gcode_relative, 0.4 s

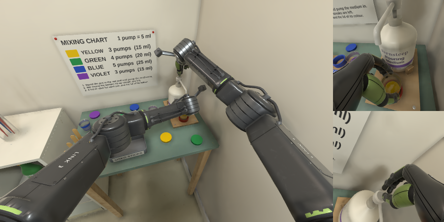R 756 -69 242, 25 -2 -97, 96 -15 25, 3, tips 15 38 124, 23 56 126, 6 55 125, -10 41 66, -22 39 60. L 648 -92 70, 32 -33 -89, -71 -70 0, 43, tips 15 -11 125, 23 -70 126, 6 -69 126, -10 -43 56, -22 -42 51. Base. Head 0 43. Camera 109 -1 577, 73 0 -68, 0 -100 0

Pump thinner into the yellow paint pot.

T1 G91 G1 X0.0 Y0.0 Z0.0 A0.0 B0.0 C0.0 S3.0
T2 G91 G1 X-0.2 Y-0.3 Z-7.3 A0.0 B0.0 C0.0 S28.5
